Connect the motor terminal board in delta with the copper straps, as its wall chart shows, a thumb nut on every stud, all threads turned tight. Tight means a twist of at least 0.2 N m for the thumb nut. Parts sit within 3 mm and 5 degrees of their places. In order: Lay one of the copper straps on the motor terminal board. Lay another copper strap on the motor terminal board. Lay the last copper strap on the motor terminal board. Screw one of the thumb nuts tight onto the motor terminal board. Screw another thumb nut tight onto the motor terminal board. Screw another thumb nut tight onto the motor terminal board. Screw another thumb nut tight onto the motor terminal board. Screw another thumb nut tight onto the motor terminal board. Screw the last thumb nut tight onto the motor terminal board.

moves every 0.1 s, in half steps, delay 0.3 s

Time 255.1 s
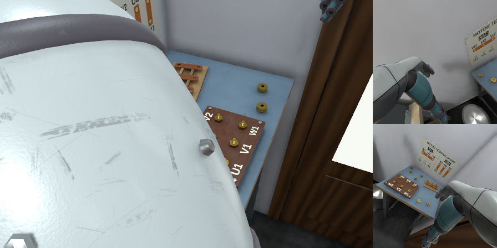C546 R587580391501600499409501542119t521486652i530630654m506630655e678611357 L448562309500600500591500458119t521513652i530370654m506370654e524569217

hold
B500502500
B500506500
B500512500
B500518500
B500524500
B500530499
B500534499
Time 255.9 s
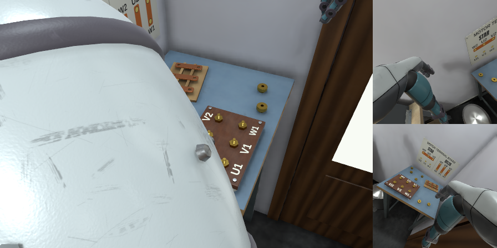C546 R585581389501600499409501542119t521486652i530630654m506630655e677611354 L447562307500600500591500458119t521513652i530370654m506370654e523569214

B500536499
B500537500
B500538500
B500538500
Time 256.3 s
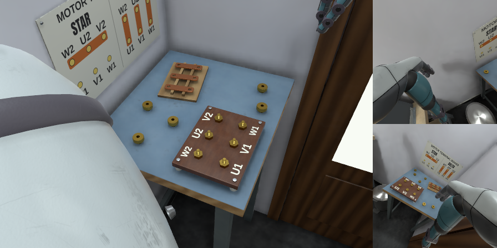C546 R580581378501600499409501542119t521486652i530630654m506630655e671611342 L441562295500600500591500458119t521513652i530370654m506370654e517569202

B500536499
B500533499
B500529499
B500525500
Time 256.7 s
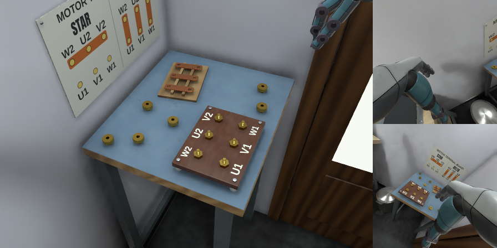C546 R574580364501600499409501542119t521486652i530630654m506630655e665611328 L435562281500600500591500458119t521513652i530370654m506370654e510569188

B500519500
B500513500
B500507500
hold
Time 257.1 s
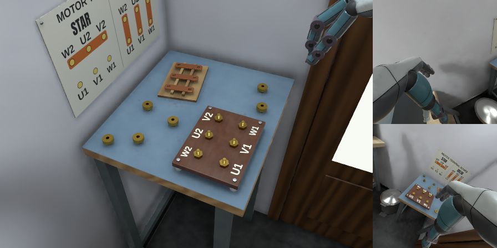C546 R569580353501600500409501542119t521486652i530630654m506630655e661611318 L430562271500600500591500457119t521513652i530370654m506370654e506569179

hold
hold
hold
hold
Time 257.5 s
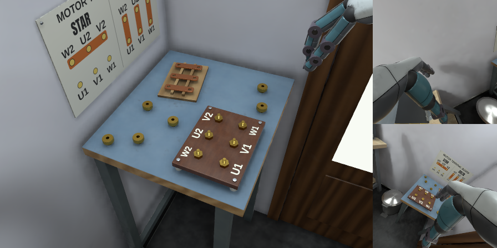C546 R568580351501600500409501542119t521486652i530630654m506630655e660611317 L429562269500600500591500457119t521513652i530370654m506370654e505569177

hold
hold
hold
hold
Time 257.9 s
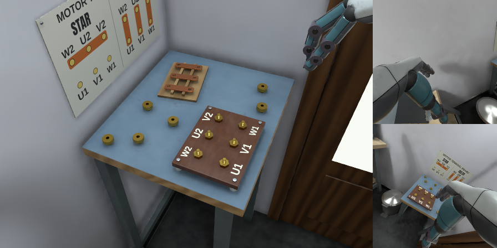C546 R568580351501600499409501542119t521486652i530630654m506630655e660611317 L429562269500600500591500457119t521513652i530370654m506370654e505569177

Ri499500500m500498500
Ri497500500m500476498
Ri494500500m501446482
Ri493500499m502434454
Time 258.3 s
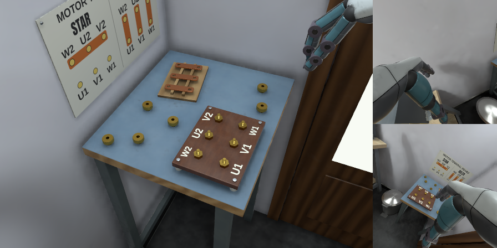C546 R568580351501600499409501542119t521486652i530630654m506630655e660611317 L429562269500600500591500457119t521513652i530370654m506370654e505569177

Rm502454449
Rm502481465
hold
Rm500498492
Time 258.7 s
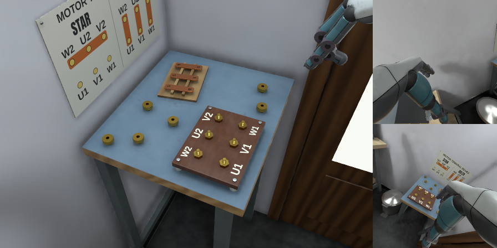C546 R568580351501600499409501542089t521486652i523627654m507564621e660611317 L429562269500600500591500457119t521513652i530370654m506370654e505569177

Ri499499500m500500494
R490506508t500503501i499496501m500500496e509494513
R475512520500498500500t500507501i500495500e520482532
R456524539500496500500t500510501i500498499e515478540
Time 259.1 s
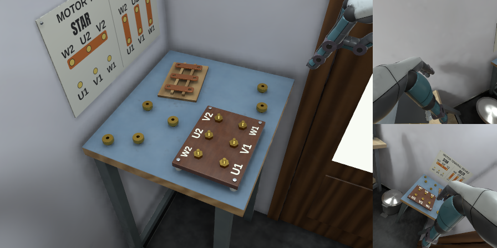C546 R568580351501600499409501542083t521486652i522625654m508554596e660611317 L429562269500600500591500457119t521513652i530370654m506370654e505569177

R439534554500494500500i500500499
R426542564499494502500t500505500i500504498
R419542567501494503500t500505500i500505498
R419540567501494503500i500505498
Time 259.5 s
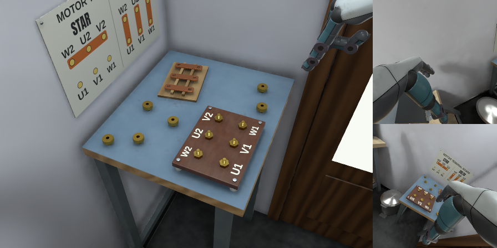C546 R562584356501600500409501541069t522495653i521615657m508554593e661607324 L429561269500600500591500457119t521513652i530370654m506370654e505569177

R422542566502492501500t500504501i500506499
R422542566502492504500t500515501i500493501m500500497e448490519
R421542568502494504500t500499500i500506498m500500499e445490515
R419542567502494504500t500496499i500506497m500500501e444486517
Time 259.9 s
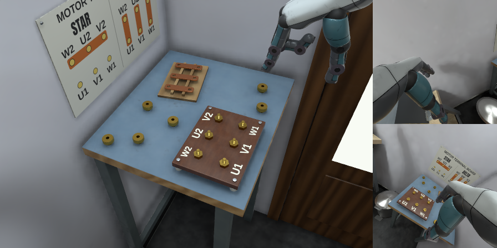C546 R546592369502600499407502536063t522501653i522614657m508554593e652604329 L429562269500600500591500458119t521513652i530370654m506370654e505569177

R418540569502494504500e443480523
R421542568501494503500i500504498m500500501e441478522
R422544566502494501500t500499500i500498499e438476519
R421540568503494502500t500510501i500490502m500500498e435472520
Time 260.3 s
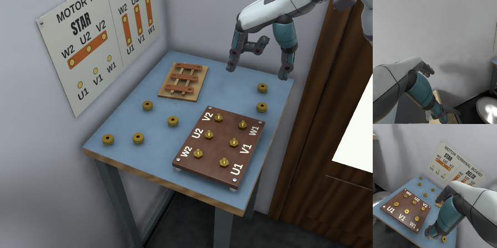C546 R530601383501600499405501531063t522502653i522617656m508554593e640601334 L429561269500600500591500458119t521513652i530370654m506370654e505569177

R421542568502494504500t501521501i501479502m500499496e432470521
R421546568502494504500t500498500i500501500m500500501e430468520
R421546568502494504500m500500502e426462519
R424550563503496502500e426460515
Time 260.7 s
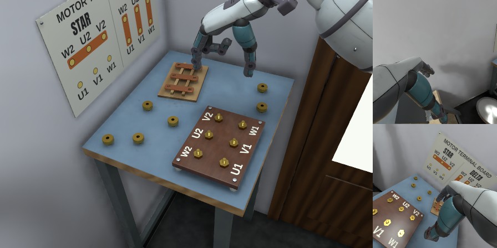C546 R514610396501600499404501527056t522506654i522612656m508554592e627595339 L429562269500600500591500458119t521513652i530370654m506370654e505569177

R433558557e430462510
R447558542
R467548526
R485532512
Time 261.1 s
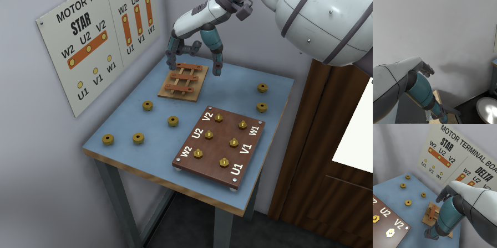C546 R499620409501600499403501523062t522502654i522615655m508554593e611586342 L429562269500600500591500458119t521513652i530370654m506370654e505569177

hold
R500502500
R500500500
hold
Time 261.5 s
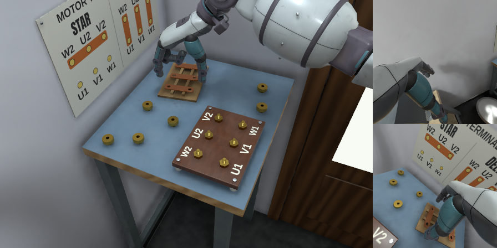C546 R493629414501600499403501523063t521501654i522615655m508554593e607584342 L429562269500600500591500457119t521513652i530370654m506370654e505569177

hold
hold
hold
hold
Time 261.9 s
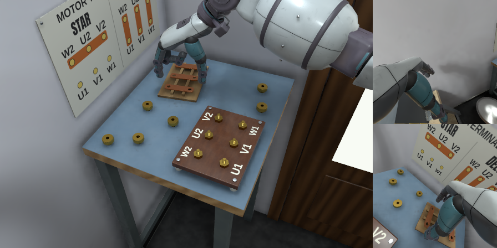C546 R493629414500600500403500524063t521501654i522615655m508554593e607584342 L429562269500600500591500457119t521513652i530370654m506370654e505569177

R493512503500498500500
R488526507
R490540505
R492544505500498500500t500501500
R497540501t500504500i500496500
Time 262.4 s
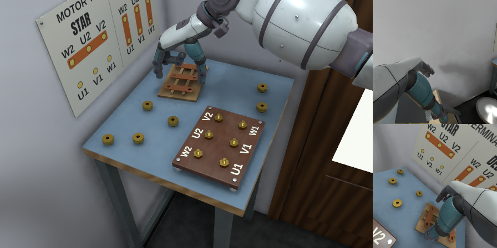C546 R492631415500600500403500523063t521501654i522615655m508554593e605583342 L429562269500600500591500457119t521513652i530370654m506370654e505569177

R499526502t500507500i500493500
R502514501t500510500i500490500
Rt500510500i500490500
Rt500498500i500490500
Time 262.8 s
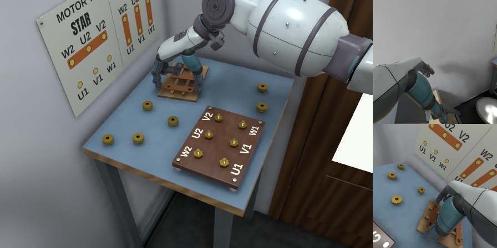C546 R491639415500600500402500522058t522505654i522612655m508554593e603583341 L429562269500600500591500457119t521513652i530370654m506370654e505569177

Rt500502500i500498500m500500499
Rm500500496
hold
Rm500500496
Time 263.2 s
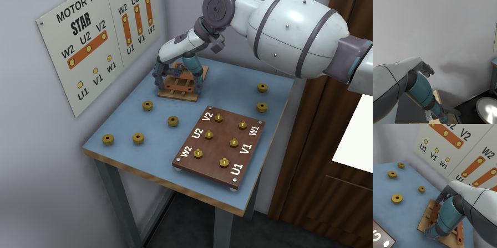C546 R491639415500600500402500522055t522505653i521607655m508554593e603583341 L429562269500600500591500458119t521513652i530370654m506370654e505569177

R500500500m500500497
R500498500
R500488500
R500468500
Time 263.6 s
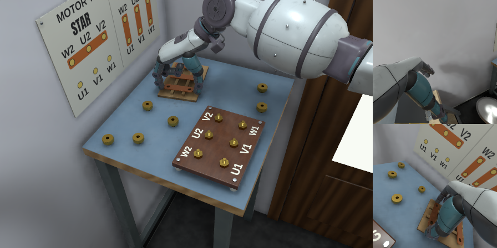C546 R491639415500600500402500522054t522506653i522608655m508554588e603583341 L429562269500600500591500457119t521513652i530370654m506370654e505569177

R506444494500502500500t500504500i500497500m500500499
R516426482500506500500i500497500
R533436459500508500500t500503500i500497500m500500499
R549460441500510500500t499500500i499500500m500500507
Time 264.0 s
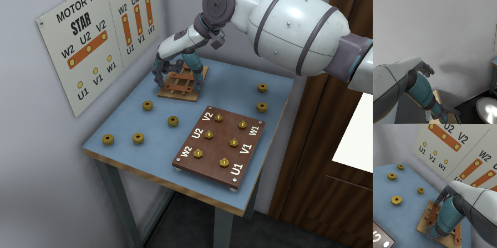C546 R491634415500600500403500522051t522509653i522606655m508554587e605583342 L429562269500600500591500457119t521513652i530370654m506370654e505569177

R540488452t500503500i500497500
R518500479t500504500i500496500
Rt500504500
Rt500504500i500497500
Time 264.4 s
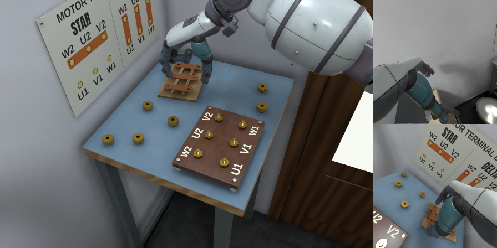C546 R499625406500600501404500528048t521511653i521604655m508554592e616591339 L429562269500600500590500457119t521513652i530370654m506370654e505569177

Rt500501500i500499500
Rt500503500i500496500m500500497
Rt500499500i500502500m500501500
R495498508500498500500t500496500i500506500m500500501
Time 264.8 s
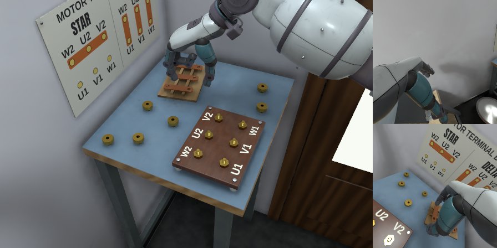C546 R499625406500600500404500528041t522515653i521599655m508554593e616591339 L429562269500600500591500457119t521513652i530370654m506370654e505569177

R483494520500496500500t500492500i500510500
R467500536500494500500t500490500i500511500
R458514547500492500500t500489500i500511500
R465528539500492500500
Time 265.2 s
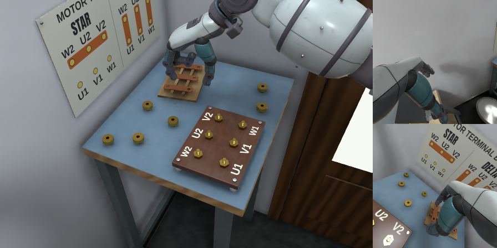C546 R498624407500600500404500527047t522512653i521605655m508554593e614589340 L429562269500600500591500457119t521513652i530370654m506370654e505569177

R479534522 L500502500
R493528507
hold
hold
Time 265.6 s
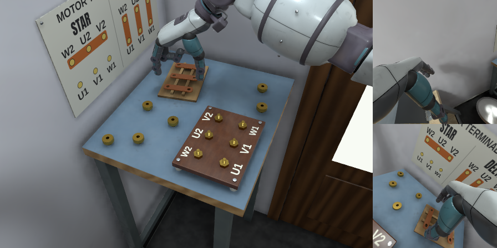C546 R491629415500600500402501522063t521501653i521615655m508554593e605582343 L429562269500600500591500457119t521513652i530370654m506370654e505569177

R501500498500498500500
hold
hold
hold
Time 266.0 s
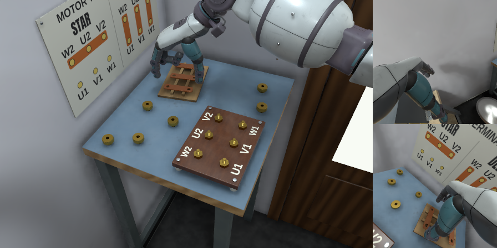C546 R491630415500600500402500522063t521501653i521615655m508554593e605582343 L429562269500600500591500457119t521513652i530370654m506370654e505569177

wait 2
R499512502
R495526504
R495536504
R496538502t500501500
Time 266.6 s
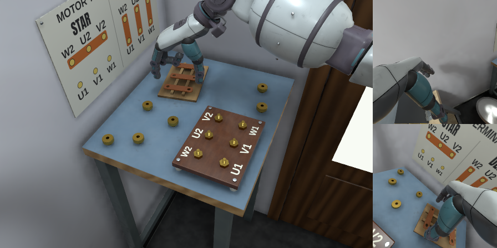C546 R491630415500600500402500521063t521501653i521615655m508554593e605582343 L429562269500600500591500457119t521513652i530370654m506370654e505569177

R499532502t500505500i500497500
R500522500t500508500i500493500
R502510501t500510500i500490500
Rt500511500i500490500
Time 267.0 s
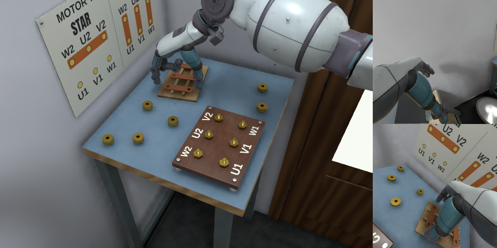C546 R490637415500600500402500521063t521501653i521615655m508554593e603582342 L429562269500600500591500457119t521513652i530370654m506370654e505569177

Rt500505500i500497500
Rt500502500i501499500m500500498
Rm500500496
Rt500503500i500497500
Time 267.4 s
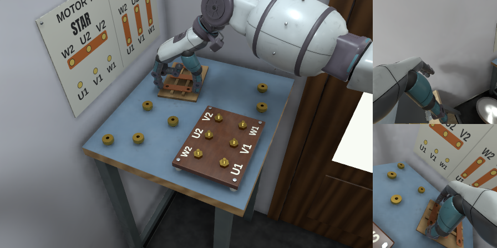C546 R491639415500600500402500521052t522508653i521607655m508554593e603582342 L429562269500600500591500457119t521513652i530370654m506370654e505569177

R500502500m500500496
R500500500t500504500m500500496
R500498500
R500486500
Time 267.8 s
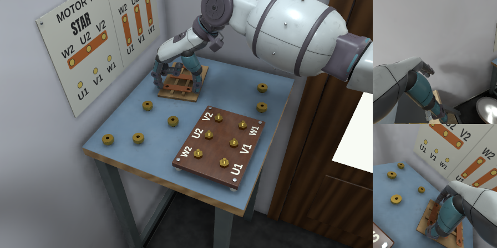C546 R490639415501600500402501521053t522508653i521608655m508554589e603582342 L429562269500600500591500457119t521513652i530370654m506370654e505569177

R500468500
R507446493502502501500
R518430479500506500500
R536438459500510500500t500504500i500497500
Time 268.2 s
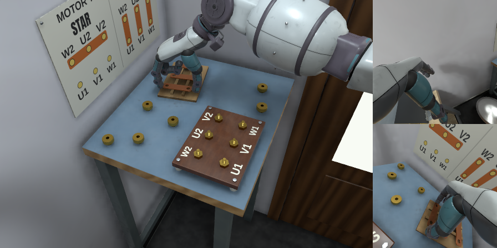C546 R490636415500600500402500521052t522508653i521608655m508554586e604582342 L429562269500600500591500457119t521513652i530370654m506370654e505569177

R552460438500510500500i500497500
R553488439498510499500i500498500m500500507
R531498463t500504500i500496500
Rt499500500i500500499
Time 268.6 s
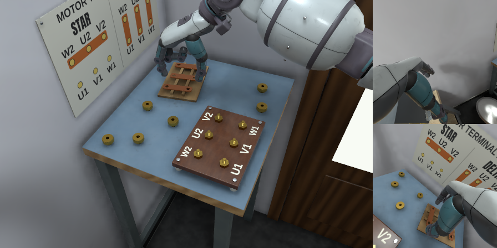C546 R497624408500600501404499527045t522513653i521603655m508554586e614589340 L429562269500600500591500457119t521513652i530370654m506370654e505569177

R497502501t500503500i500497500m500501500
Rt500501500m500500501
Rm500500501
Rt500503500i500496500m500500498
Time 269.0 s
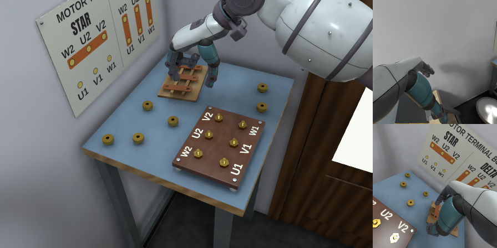C546 R501624403500600501404500529042t521515653i521601654m508555592e618592338 L429562269500600500591500457119t521513652i530370654m506370654e505569177

R498500503t500497500i500503500m500500499
R486500515500496500500t500493500i500508500m500500501 L500502500
R471500531500492500500t500490500i500511500
R456504550500486500500t500489500i500511500m500500501
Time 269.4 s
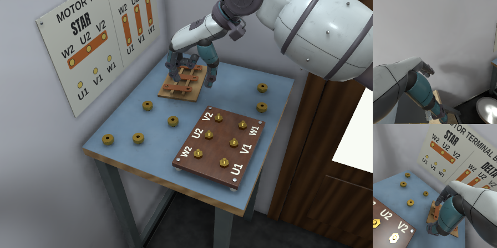C546 R501624404500600500404500529039t522517653i521598655m508555591e618592338 L429562269500600500591500457119t521513652i530370654m506370654e505569177

R454514554500484500500t500490500i500509500
R467526541500488500500
R483530520
R495520504501498503500
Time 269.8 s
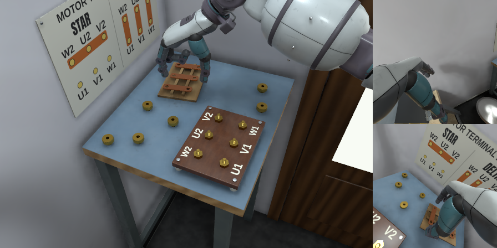C546 R493625412501600500402501521059t522504653i521612655m508554593e608583343 L429562269500600500591500458119t521513652i530370654m506370654e505569177

hold
hold
hold
hold
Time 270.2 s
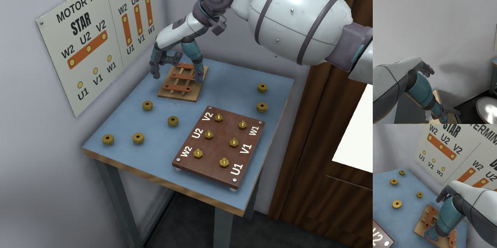C546 R491629414500600499402500518063t522501653i521615655m508554593e605581344 L429562269500600500591500457119t521513652i530370654m506370654e505569177

hold
hold
hold
hold
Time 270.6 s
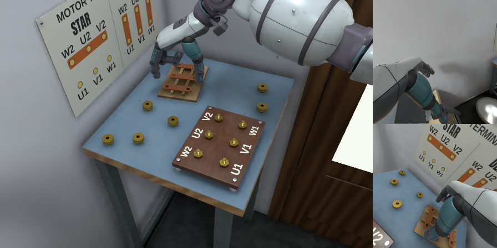C546 R491629414499600500402500518064t522500653i521615655m508554593e605581344 L429562269500600500591500457119t521513652i530370654m506370654e505569177

R498512503
R497526505
R495538504501502498500
R496540502t500502500
R497532501500502500500t500505500i500496500
R500522500t500508500i500493500
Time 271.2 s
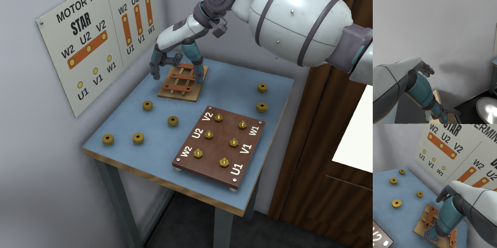C546 R490633415500600500402500518064t522500653i521615655m508554593e604581344 L429562269500600500591500457119t521513652i530370654m506370654e505569177

R501512498t500510500i500490500
Rt500511500i500490500
R500500500t500499500i500501500
Rt500502500i500498500m500500497
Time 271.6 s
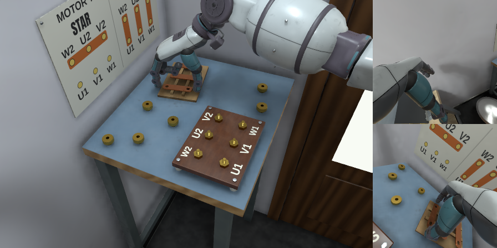C546 R490639415500600500402500520055t522507653i521609655m508554593e603581343 L429562269500600500591500457119t521513652i530370654m506370654e505569177

Rt500502500m500499496
Rt500503500m500499496
Rt500504500i501496500m500500496
hold
R500498500m500501497
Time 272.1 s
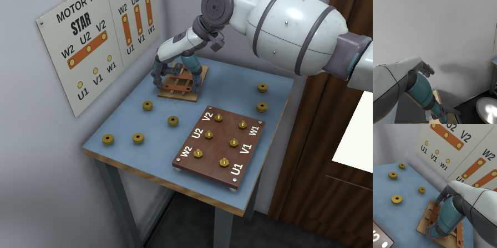C546 R490639415500600500402500520052t522508653i521608655m508554590e603581343 L429562269500600500591500457119t521513652i530370654m506370654e505569177

R500494500i500497500
R500490500
R500480500
R500466500
